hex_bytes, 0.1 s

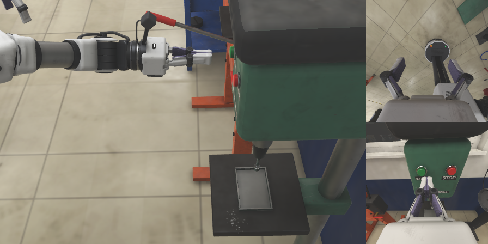R 25 532 642, 100 8 2, 2 0 -100, 0. L -524 633 989, 0 100 0, 70 0 -71, 96. Camera 1975, -3 76 65, 100 4 0

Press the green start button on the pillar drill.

8067CF86F800800800FFF809800804800800800000
